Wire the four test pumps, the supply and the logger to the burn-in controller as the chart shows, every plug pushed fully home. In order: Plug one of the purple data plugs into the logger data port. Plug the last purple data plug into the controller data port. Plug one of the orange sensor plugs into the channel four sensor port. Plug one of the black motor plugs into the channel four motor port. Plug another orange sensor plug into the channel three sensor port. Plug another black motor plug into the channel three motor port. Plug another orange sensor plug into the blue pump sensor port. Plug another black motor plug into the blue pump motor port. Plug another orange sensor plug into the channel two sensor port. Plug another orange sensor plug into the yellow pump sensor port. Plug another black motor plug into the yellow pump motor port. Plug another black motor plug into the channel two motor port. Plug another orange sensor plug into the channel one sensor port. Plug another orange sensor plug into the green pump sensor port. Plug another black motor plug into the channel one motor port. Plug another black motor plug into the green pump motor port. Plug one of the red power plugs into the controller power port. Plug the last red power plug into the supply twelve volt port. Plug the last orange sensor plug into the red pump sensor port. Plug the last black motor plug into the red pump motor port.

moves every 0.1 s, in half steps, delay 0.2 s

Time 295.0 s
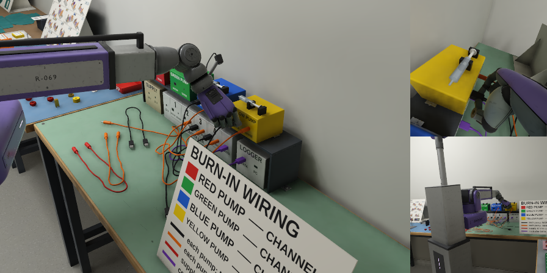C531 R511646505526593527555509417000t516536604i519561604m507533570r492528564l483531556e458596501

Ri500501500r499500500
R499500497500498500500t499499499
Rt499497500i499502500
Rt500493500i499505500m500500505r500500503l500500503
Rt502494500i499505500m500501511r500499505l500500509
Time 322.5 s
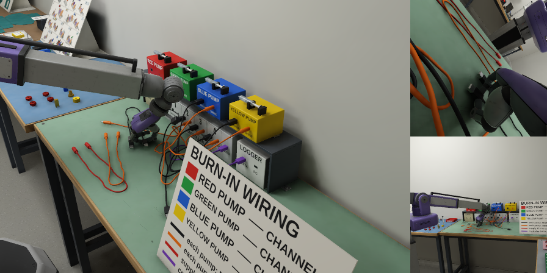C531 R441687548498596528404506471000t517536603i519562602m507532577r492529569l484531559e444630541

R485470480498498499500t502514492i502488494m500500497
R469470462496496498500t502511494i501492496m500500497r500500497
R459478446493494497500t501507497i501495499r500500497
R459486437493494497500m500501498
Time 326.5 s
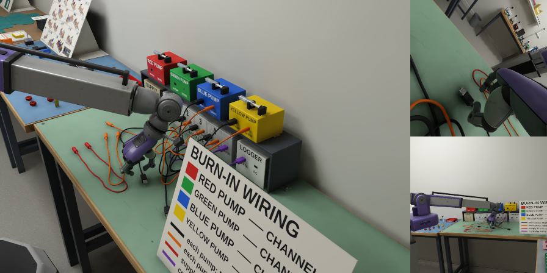C531 R441678495497597524414509449008t517529604i517570607m507533576r492529570l483531561e440620502

R428486469492470488500t500499500i500499499m500501504r500501502l500501504
R425482467492468494500t501502499i501495498m501500500r500500499l500500501
R425474467492470503500t500497501i500500501m500501502r500500501l500501502
R431468472491472509500t500501500i500497500m500501500r500500499l500500501
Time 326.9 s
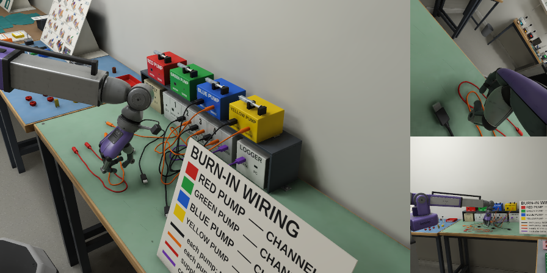C531 R430675491501598520425514435005t517531603i518567604m506535586r491531578l482532569e425616503

R446470479490480511500t500498501i500501501m499501501r500499500
R462476487492486507500r500500499l500500501
R481488493496492505500m500500501r500500499
Rr500500499
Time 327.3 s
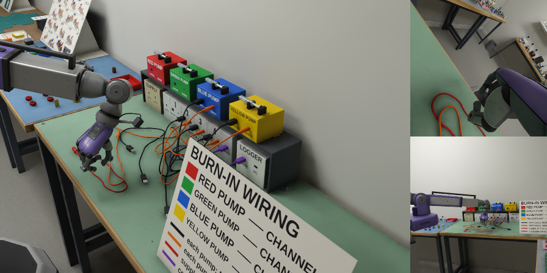C531 R417669485494599514437507423005t518530604i518565605m506536586r491531578l482532570e411613503

hold
R498498499
R498498499
B498503500
B491512500
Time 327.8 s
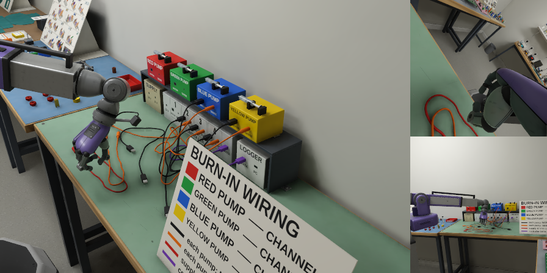C531 R415669485492599513439505421006t518529604i518566605m506536587r491531578l482532570e409612504

B483522500
B480527500
B483522500
B492511500
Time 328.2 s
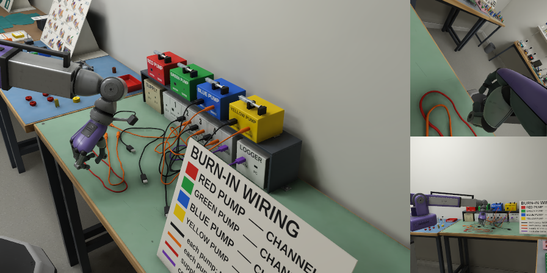C531 R410669490492599513439506421007t518529604i518566605m506536587r491531578l482532570e402612510

hold
hold
hold
hold
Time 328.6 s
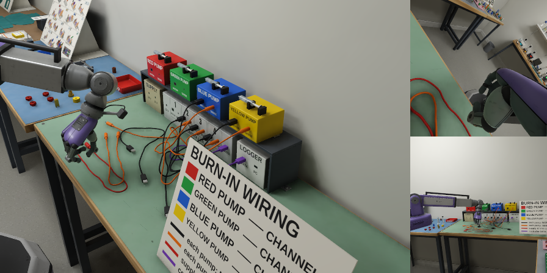C531 R405668494492599513439505421007t518529604i518566605m506536587r491531578l482532570e399612513

hold
hold
hold
R500500504501492498500
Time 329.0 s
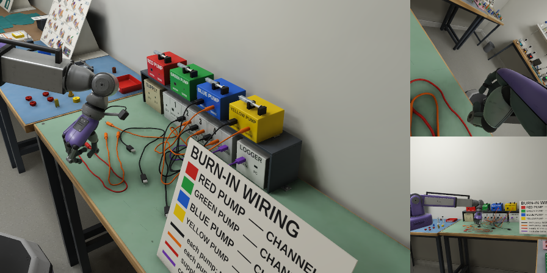C531 R406669494492599513439505421007t518529604i518566605m506536587r491531578l482532570e399612513

R502502510503484495500
R506502516504474491500
R508502521505466489500
R509504524507462490500
R509504524508462488500
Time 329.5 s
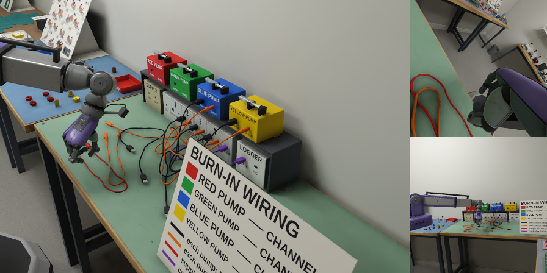C531 R407669495494599514447508416007t518529604i518566605m506536587r491531578l482532570e397612515

R510504522508462488500
R508504521508462488500
R509504524507462490500
R509504524507462490500
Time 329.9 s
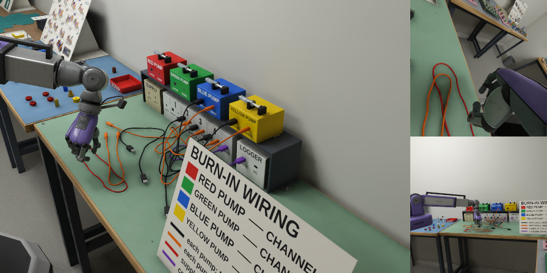C531 R409670500497598517471516405007t518529604i518566605m506536587r491531578l482532570e390611519

R509504524509462491500
R509504524510462489500
R509506524510462489500
R510506522507462490500
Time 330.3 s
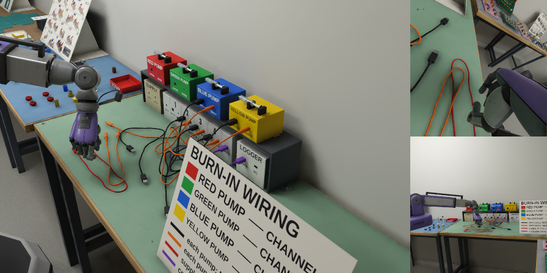C531 R411671505498598521498521402007t518529604i518566605m506536587r491531578l482532570e384611522

R510504522507462490500
R511504525507462490500
R509504524508462488500
R509504524510462489500
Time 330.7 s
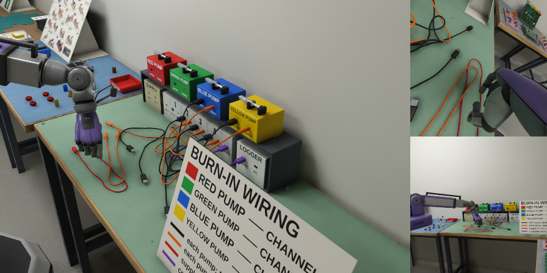C531 R413672510498597526526526407007t518529604i518566605m506536587r491531578l482532570e379611522

R509504524510462489500
R509504524510462489500
R508506526510462489500
R508504526510462489500
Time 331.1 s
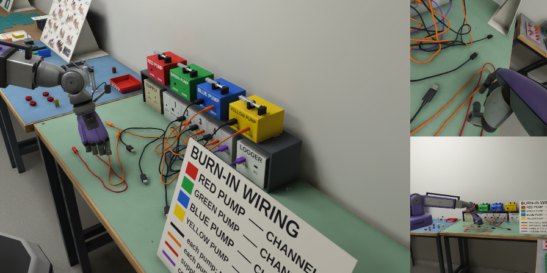C531 R415673516497595531551528419007t518529604i518566605m506536587r491531578l482532570e375612521

R507504528510462489500
R505502527508462488500
R503502528508462488500
R500500529508462488500
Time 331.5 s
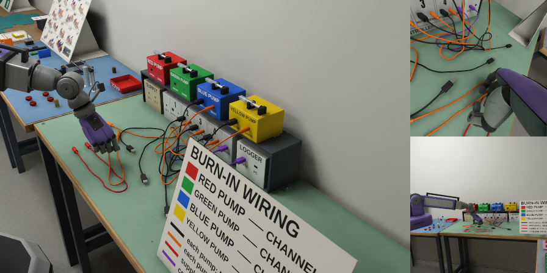C531 R417675522495593536575528440007t518529604i518566605m506536587r491531578l482532570e372614519

R496500531508462488500
R494498532508462488500
R491494533508462488500
R488492532506464487500
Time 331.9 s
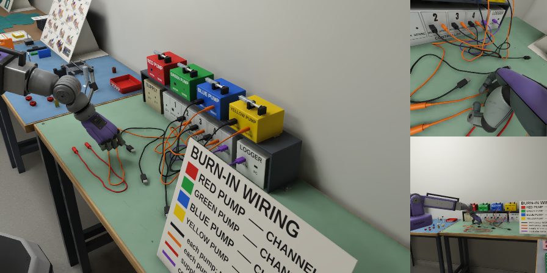C531 R417675527492592538588524459007t518529604i518566605m506536587r491531578l482532570e371616517

R485490533507464485500
R481490535507462485500
R481492537508462484500
R479494536508464484500
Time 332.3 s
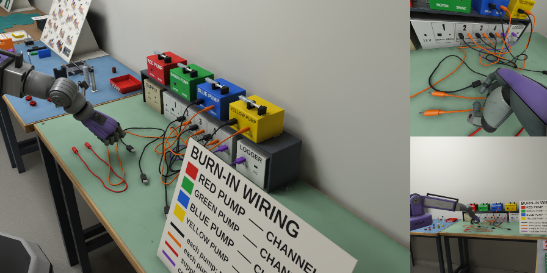C531 R415674534491591539597517484007t518529604i518566605m506536587r491531578l482532570e368617517

R480496535508464484500
R479498532507466485500
R484508526507474490500
R487516518505484494500
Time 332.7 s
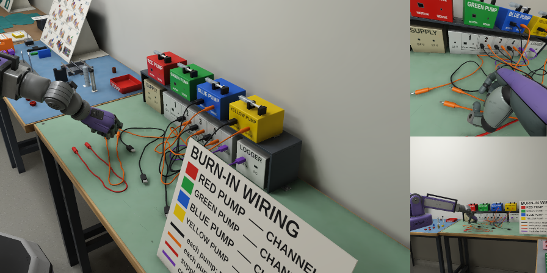C531 R411673542490591541599506510007t518529604i518566605m506536587r491531578l482532570e365619516

R493514510503492497500
hold
R498500499
hold
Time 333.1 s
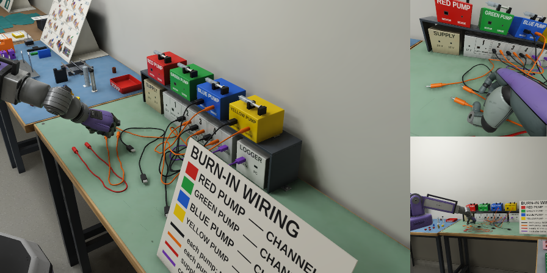C531 R409675546490590542597500523007t518529604i518566605m506536587r491531578l482532570e364622516

hold
hold
hold
R501500498
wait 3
R493514519
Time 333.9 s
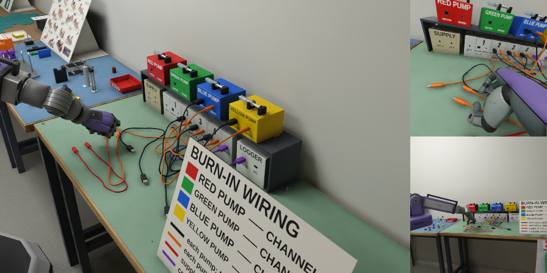C531 R409675546490590543597500523007t518529604i518566605m506536587r491531578l482532570e364622516

R489530537
R488546545
R490552540501500498500
R494548523
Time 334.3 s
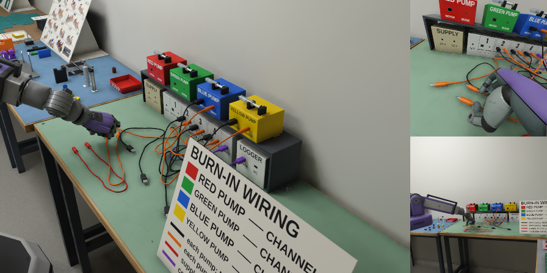C531 R407679551490590543597500523007t518529604i518566605m506536587r491531578l482532570e363625519

R496536509
R500520500
hold
Rt499503501i499497501
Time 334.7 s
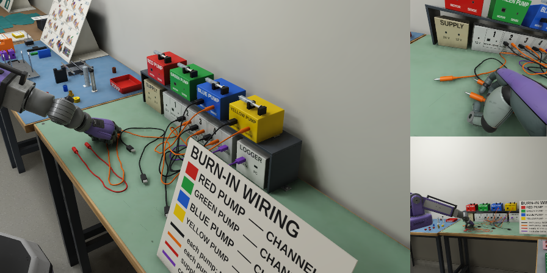C531 R406687555490590543597499523006t518529603i519565604m506536587r491531578l482532570e363633523

Rt499505501
Ri500496501
Ri500496500
hold
Rt498503500i500496500
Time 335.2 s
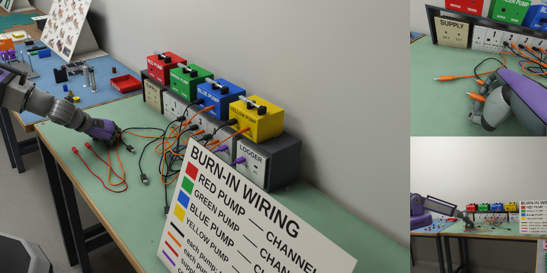C531 R407687555490590543597499523002t519532604i518563604m506536587r491531578l482532570e363633523

Ri500496500
Rt498503501i500496500
Rt498504501i500501501
Rt498501500i500499499
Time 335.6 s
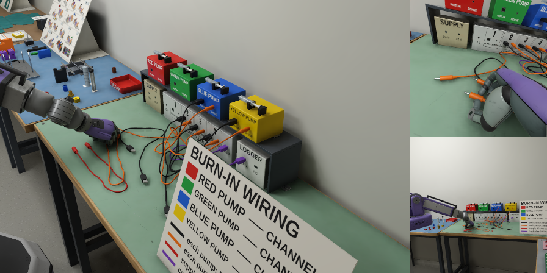C531 R406687555490590543597500523000t519534603i519559603m506536587r491531578l482532570e363633523

Rt499504498i501495497m500499497r500499497l501500498
Rt499507497i501492496m500498496r500499496l502499496
Rt499507497m500498496r500499496
Rt499508497i502492496m500498496r500499496l502499496
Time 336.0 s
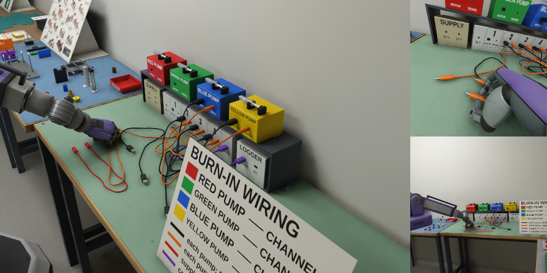C531 R406688555490590543597500523000t519535603i519558603m506536586r491531578l482532570e363633523

Rm500498496r500499496l501499496
Rm500499496r500499496l501499496
Rm500499496r500499496l501500496
Rm500499496r500499496
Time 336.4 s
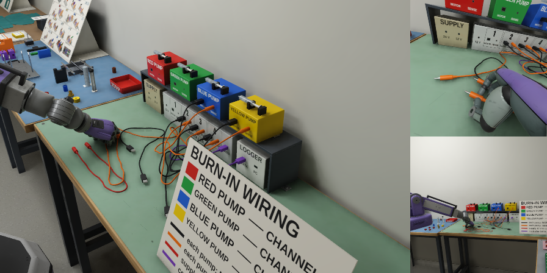C531 R406688555490590543597500523000t520536603i520557603m506533581r492530573l483530564e363633523

Rm500499496r500499496l500500498
R502502501m500499496r500499496l500500498
R502484501
R505462498500504500500m500500497r500500496l500501499
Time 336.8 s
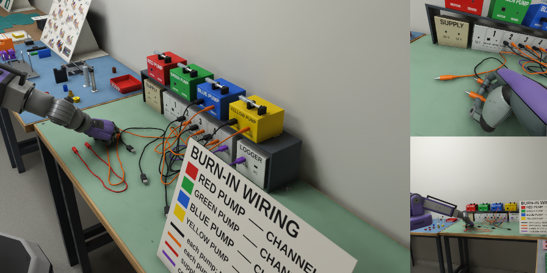C531 R406687555490590543597500523000t520537603i521557603m507532575r492528568l483530559e363633523

R513440491500516500500t500506496i500493496m500500497l500501499
R523432484500530500500t500503497i499495498
R532432479500538500500t500502498i499496499m500501499r500501498l501500501
R538438480501540498500i500496498
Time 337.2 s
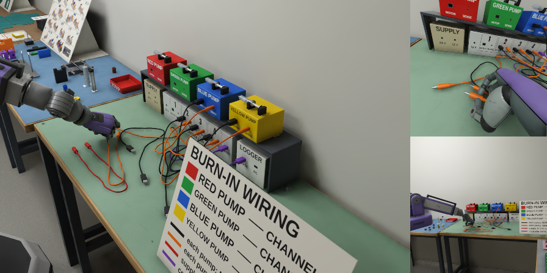C531 R408680554493590543599500516000t519537604i520557603m507532571r492528565l483531557e362627523

R545448483501540498500t500503497i501494497
R551460486500540496500t500504497i501493496
R557472487500540496500t500505496i501492495m500500499
R561480491500540496500t500506496i502492495
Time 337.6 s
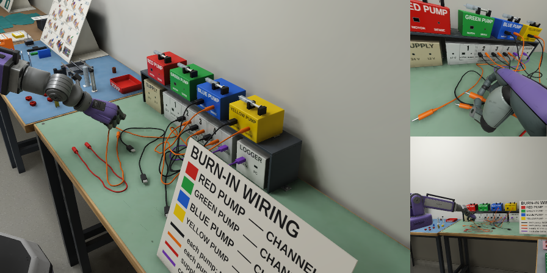C531 R417668550505590544599500489000t519537604i519558604m507533571r492529565l483531557e362618526

R565486493497542497500t500507495i502491494r500500498
R569490494498542495500i502492495
R570494497498542495500
R569500503496540494500l501500500
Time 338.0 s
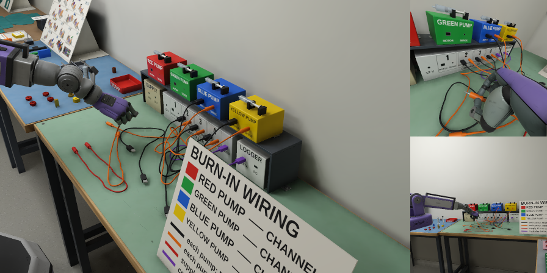C531 R430664548519590539593497463000t519537604i519557603m507533570r492529565l483531557e368615532

R565508512496540494500
R562518524494540493500
R553528538494538493500
R544534547493534492500
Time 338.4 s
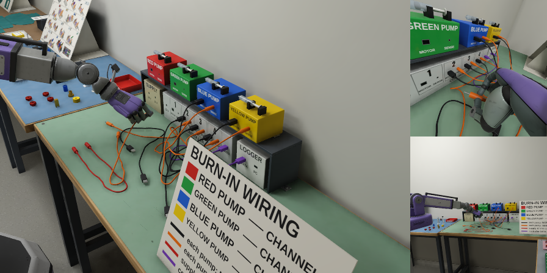C531 R444665550532590531579493439000t519537604i520557604m507533570r492529564l484531556e379616542

R539532549494530493500t500506496i500493496l500500501
R537526548495524496500t500503497i499496498
R536516541499518497500t500502498m500500501
R530510531500512500500l501500502
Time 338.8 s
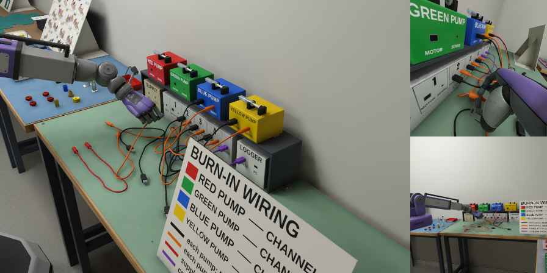C531 R453671558542589519563487424000t519537604i520557604m507533570r492529564l483531556e388624558

R518504517500506500500i501496498m500500502r499501499
hold
hold
hold
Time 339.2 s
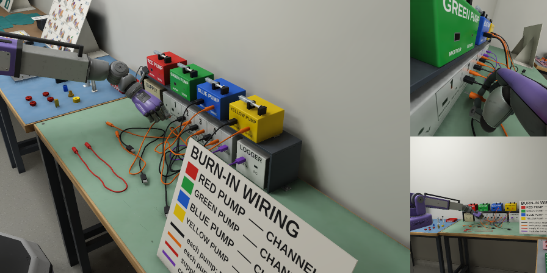C531 R459674564543589515557486419000t519537604i519558604m507532571r492529565l483531557e396627568

hold
hold
R499496497
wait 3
R509498504t500503497i500495497l500500501
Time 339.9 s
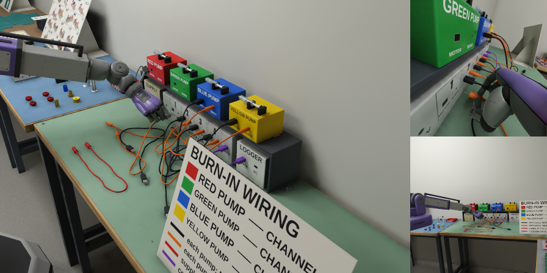C531 R458673564543589515558486419000t519537604i519558604m507532572r492529565l483531557e396627568

R519498511m500500499
R522498515i501495497r500500498
R517498510l501500500
R510498507m500500499
R507498503
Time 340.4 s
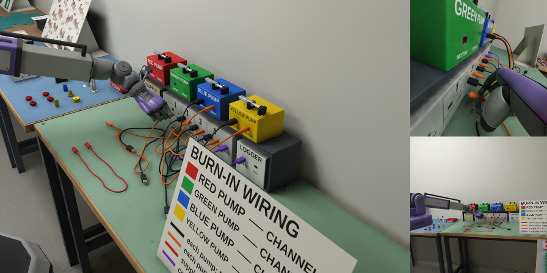C531 R461674566543589515558486419000t519537604i519558604m507532571r492529565l482531557e399627570

hold
R500498500
hold
hold
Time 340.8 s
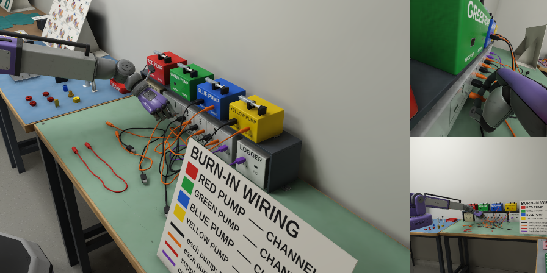C531 R463674567543589515558486419000t519537604i519558604m507532570r492529564l483530557e401627571

hold
hold
R503498499t501506496i502492496m500500501
R504498502501500498500t501510494i502489494
R505496503i502489493
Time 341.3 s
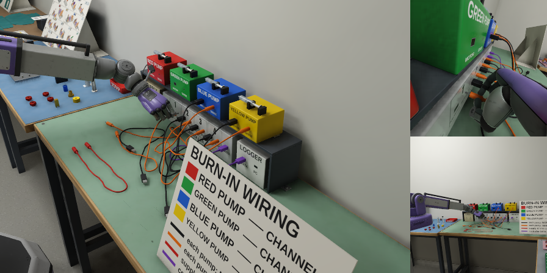C531 R463674567543589515558486420000t519537604i519558604m507532570r492529564l483530557e400627571

R505498504503500497500t501513492i502487492m500500499
R507498503504500495500t502515489i503486490
R507498503t503517487i503484488
R507498503503502497500t504520485i504483487
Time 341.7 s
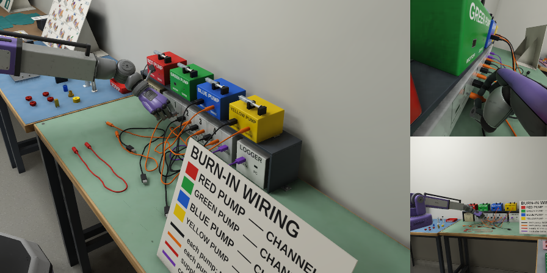C531 R464673568544588516557486419000t518537604i519557603m507532571r492529564l483530557e401627571

R507498503505504498500t504522482i504482486
R506500505507504499500t504523481i504481485
R509500504507506499500
R511500505506506501500
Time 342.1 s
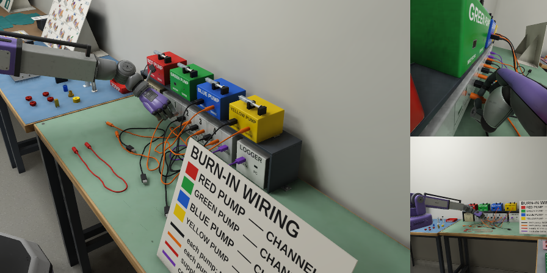C531 R465674568546587518556487418000t518537604i519556602m507532570r492529564l483530557e401628571

R511500505505506503500
R512500508505506503500
R512502508505506503500
R513502506
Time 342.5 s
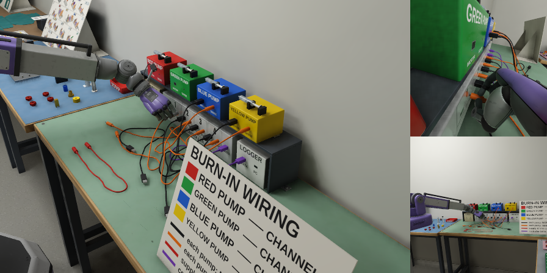C531 R465674569547586520553491416000t517538605i520556603m507532570r492529564l483530557e402628572

R513502506t506522480i504481486
R513502506t505522482i505480483
hold
hold
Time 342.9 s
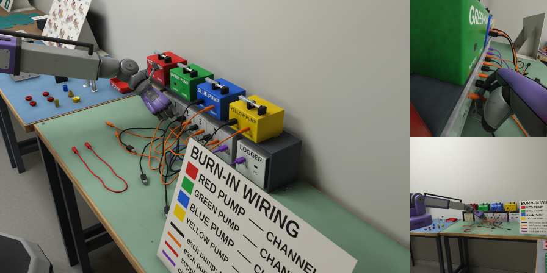C531 R466673570546586521551493414000t516538604i519556603m507532570r492529564l483530557e404627572

R503500499495494497500
R495498496491488496500t504518489i504484488
R494498495t501506496i501494496r500500499
Rt499500500i500501500r500500501l499500500
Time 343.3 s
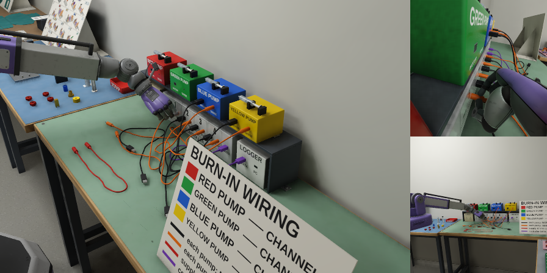C531 R466673569547586521553491416000t516538605i519556603m507532570r492529564l483530557e402628572

R496498498498500499500t499499499r499500500l499500500
Rt499499499i500501500r500500499l501500500
Rt499499499r500500499l501500500
Rt499497500i499502500
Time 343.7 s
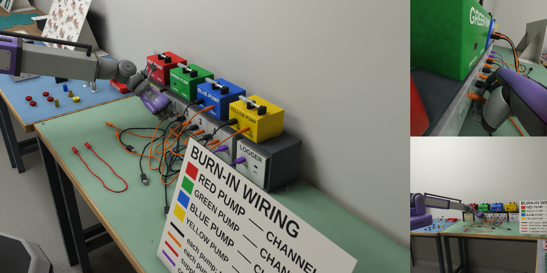C531 R466673569547586520556489418000t516536605i519558603m507532570r492529565l482530557e402628572

Rt500493501i499507501m500500504r500500503l500500504
Rt501494501i498508502m500501507r499501507l500501509
R499498497t502498499i499505501m500502512r499500505l500501506
Ri500501501r500500503l501500506
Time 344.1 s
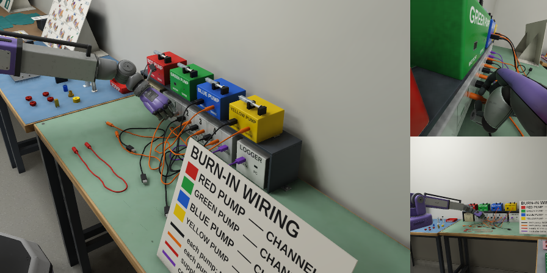C531 R465673569547586519556488418000t515533605i519561604m507532571r492529565l482530557e401628572

Rt501501499i500499500m500502506r500501503l501500505
Rm500501503r500501503
Rm500501503r499501503
Rm499501503r499501503l500501502
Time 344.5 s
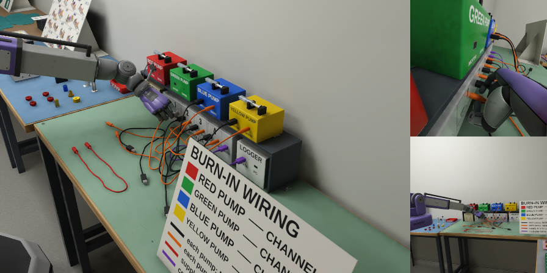C531 R465673569547586519556488418005t517530604i518566605m507535583r492530573l482530566e401628571

Rr500501503l500501502
R492488494m500501502l500501502
R479472484502498501500r500500501l500501502
R463460474501490503500m500501501
R450458470500480504500
